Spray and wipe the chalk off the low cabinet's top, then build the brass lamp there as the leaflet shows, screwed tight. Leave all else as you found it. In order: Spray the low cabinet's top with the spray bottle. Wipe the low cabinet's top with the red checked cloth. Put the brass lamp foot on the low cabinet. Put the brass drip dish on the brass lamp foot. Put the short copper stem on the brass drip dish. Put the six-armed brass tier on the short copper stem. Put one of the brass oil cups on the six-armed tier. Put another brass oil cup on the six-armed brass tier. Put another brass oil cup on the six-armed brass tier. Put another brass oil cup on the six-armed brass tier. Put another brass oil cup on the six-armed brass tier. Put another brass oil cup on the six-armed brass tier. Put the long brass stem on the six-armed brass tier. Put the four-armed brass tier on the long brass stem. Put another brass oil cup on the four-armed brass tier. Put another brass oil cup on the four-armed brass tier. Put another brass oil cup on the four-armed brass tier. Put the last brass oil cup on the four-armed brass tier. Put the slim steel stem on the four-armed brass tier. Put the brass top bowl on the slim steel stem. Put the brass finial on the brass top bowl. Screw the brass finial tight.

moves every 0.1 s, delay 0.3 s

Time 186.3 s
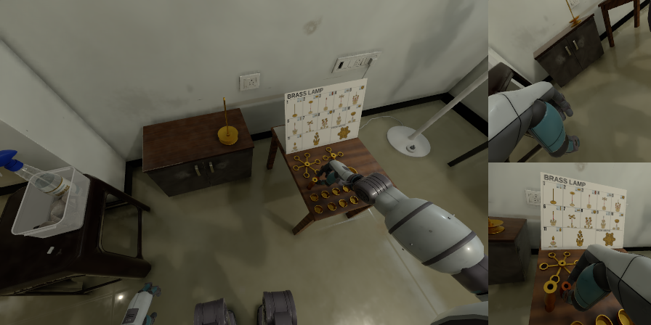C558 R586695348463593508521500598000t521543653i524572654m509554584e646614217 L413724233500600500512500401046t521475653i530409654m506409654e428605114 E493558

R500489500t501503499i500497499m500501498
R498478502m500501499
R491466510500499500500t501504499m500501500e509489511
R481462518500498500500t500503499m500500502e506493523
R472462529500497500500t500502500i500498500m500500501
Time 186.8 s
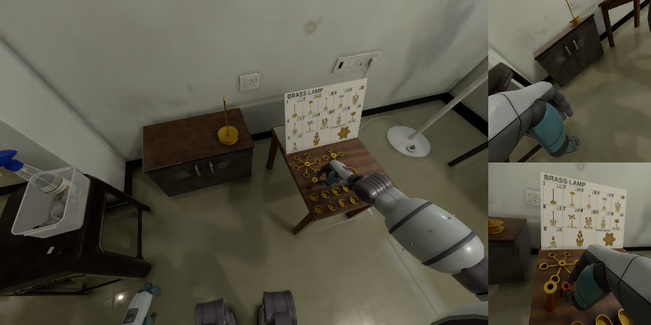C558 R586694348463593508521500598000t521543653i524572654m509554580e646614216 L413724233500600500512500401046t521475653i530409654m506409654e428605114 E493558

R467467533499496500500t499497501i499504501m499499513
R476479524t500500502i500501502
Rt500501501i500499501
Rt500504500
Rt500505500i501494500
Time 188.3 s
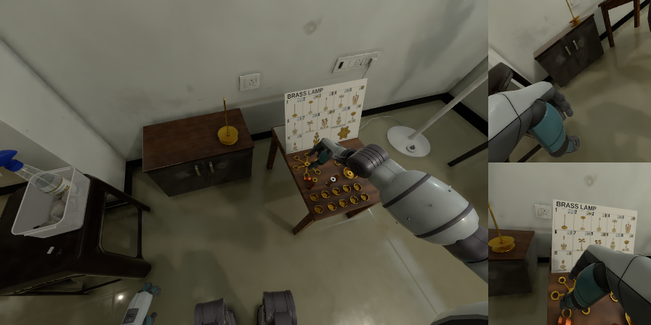C558 R574674361463593506517500599039t521520657i521604658m508554593e646613231 L413724233500600500512500401046t521475653i530409654m506409654e428605114 E493558

hold
hold
Rt500502501i500497501
R499500499500500498500t500508501i500490502
R499500499500500496500t500512501i500486502
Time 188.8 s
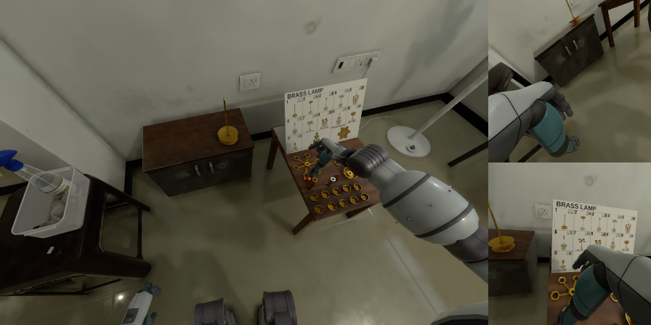C558 R573674361463593506517500599084t521487652i521629653m508554593e646613231 L413724233500600500512500401046t521475653i530409654m506409654e428605114 E493558

R498501498500500494500t500513501i500486501
R498502497500500492500t500511500i500489500
R496502496500500491500t500511500i500490500
R496502497500500490500t500511499i500489495
R496502497500500490500t501510495i501489490
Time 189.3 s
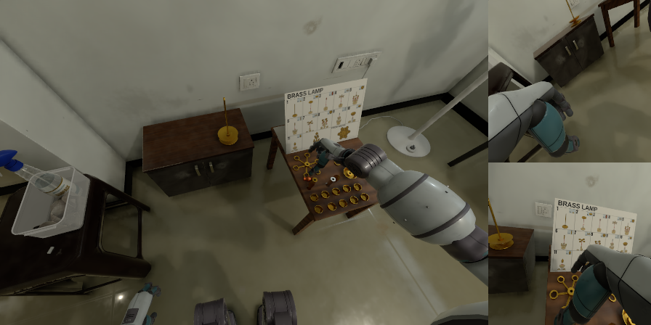C558 R573675360469595506517499599064t521500653i521614655m508554593e645614232 L413724233500600500512500401046t521475653i530409654m506409654e428605114 E493558

R497502497500500490500t502511488i502490485
R497502496500501490500t503511483i503491485
R497502497500501490500i502491490
R496503496500500490500t501506491i502491496
R496502497500500490500t500507496i501490499
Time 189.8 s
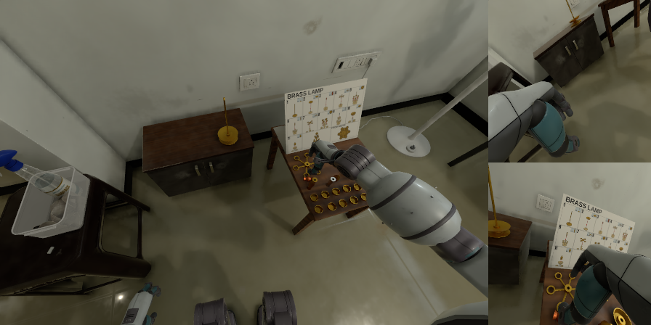C558 R572676358485599506517497599037t523518646i523595642m508554593e642618233 L413724233500600500512500401046t521475653i530409654m506409654e428605114 E493558

R496502497500500490500t500510498i501495500
R496502497500500490500i501495500
R497503496500500490500t500506500i501496500
R497503496500501490500t500506500i500496500e493505507
R497503497500501490500t500501498i500495498m500500499e493506508
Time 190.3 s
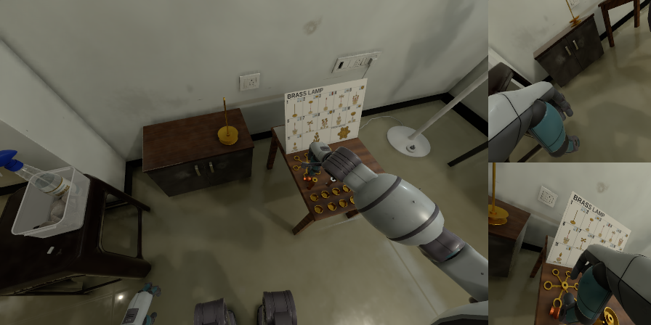C558 R571677357502600506516494598018t524530634i526583635m508554593e637622235 L413724233500600500512500401046t521475653i530409654m506409654e428605114 E493558

R496503497500500490500t500497500i500499500m501500500
R496504496499500490500t500499500
R497503497500500490500t500503501m500500501
R497504497500500490500t500502499i500498499m499500500
R497505496500500490500t501509496i502491496m500500497
